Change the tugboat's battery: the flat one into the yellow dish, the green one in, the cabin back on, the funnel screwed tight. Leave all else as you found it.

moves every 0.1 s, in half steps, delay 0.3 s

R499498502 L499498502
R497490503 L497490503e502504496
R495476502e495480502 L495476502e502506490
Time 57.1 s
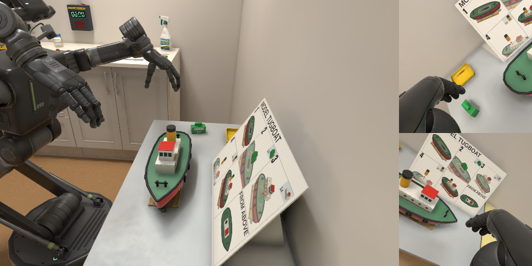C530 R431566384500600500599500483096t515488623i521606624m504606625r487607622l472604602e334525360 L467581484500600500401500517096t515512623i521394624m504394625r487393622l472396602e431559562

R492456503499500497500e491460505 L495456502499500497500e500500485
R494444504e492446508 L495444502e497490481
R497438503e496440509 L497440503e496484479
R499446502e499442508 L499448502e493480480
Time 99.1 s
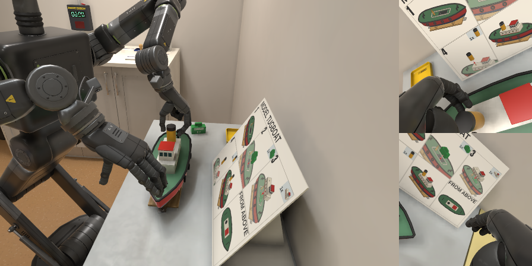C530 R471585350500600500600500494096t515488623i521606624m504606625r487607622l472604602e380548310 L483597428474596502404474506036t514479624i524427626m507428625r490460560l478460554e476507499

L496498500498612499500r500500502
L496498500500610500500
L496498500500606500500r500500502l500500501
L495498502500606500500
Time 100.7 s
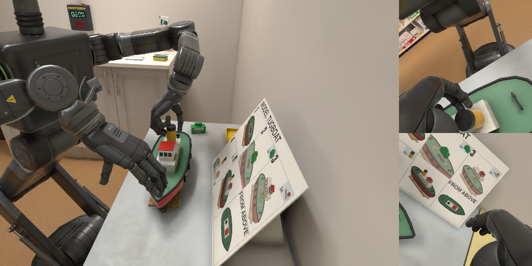C530 R471585350500600500600500494096t515488623i521606624m504606625r487607622l472604602e380548310 L482597428525597495595475483037t514479624i524427626m507427625r490460566l479461559e487537498

L504498506501600498500
L500500504500574500500e499498487
L501498503500540500500
hold
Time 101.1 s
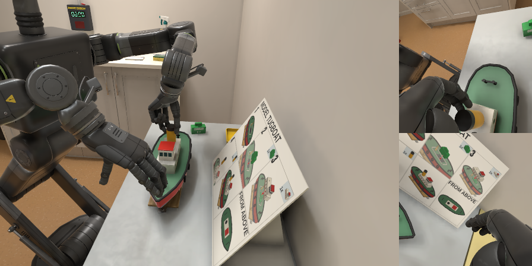C530 R470585350500600500600500494096t515488623i521606624m504606625r487607622l472604602e380548310 L482597428514597479553474419037t514479624i524427626m507427625r490460566l479461559e487537491

hold
hold
L498498504500496500500t501498500i500502500m500502500
L498500504500494500500t501495500i500506500m500505500
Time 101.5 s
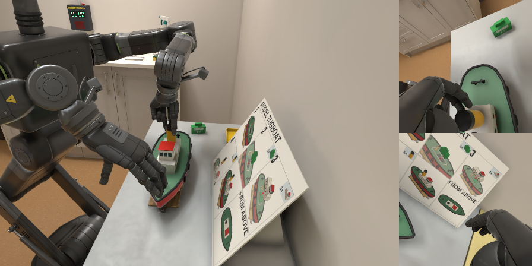C530 R471585350500600500600500494096t515488623i521606624m504606625r487607622l472604602e380547310 L482597428510597476538474411037t514479624i524427626m507427625r490460566l479461559e487536490

L498500504498492499500
L498500504498492499500t500496500i500506500m500505500
L499498502500490500500t500496500i500506500m499500500
L497498501500484500500t500499500i499501500m500501500
L497498501500468500500t501493499i499503499m500504499r500500499l500500499
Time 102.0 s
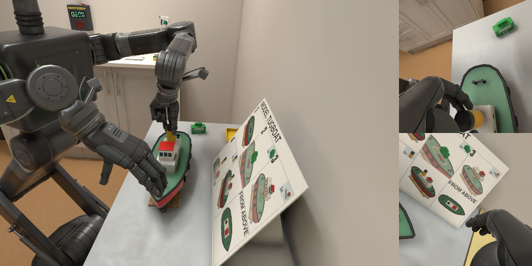C530 R471585350500600500600500494096t515488623i521606624m504606625r487607622l472604602e380547310 L482597428511597477542474413028t515475624i524432626m507431625r490460566l479461559e487536491

L497498501500448500500t501489497i498506498m500507498r500500497l500500497
L498496499500416500500e500498515
L496496498498390499500t502488497i499508498m500507498r500500497
L497496497498376499500t502488497i499509498m500508498r500500497l501499498e499496539
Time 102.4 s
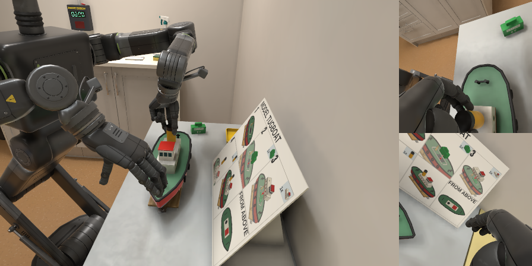C530 R471585350500600500600500494096t515488623i521606624m504606625r487607622l472604602e380547310 L482597428515597479555474421026t515473624i524433626m506432625r490460566l479461559e487537492

L497496497498372499500t502486496m500509497l501499498
L500496496498372499500t502484496i498510498m499510497r500500497l501499498e495486550
L502496496498372499500i498511497r500500497l500500498
L503496497498372499500l500500498
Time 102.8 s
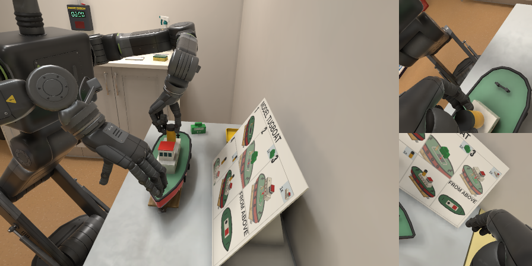C530 R471585350500600500600500494096t515488623i521606624m504606625r487607622l472604602e380547310 L482597428525597495594474480025t515472624i524433626m507432626r490460562l479460556e487537498

L503496497498372499500r500499497l500500498e485470552
L505496498499374497500
L506496500501380498500
L506496500501384498500t501484495r500499499l500499499e477442523
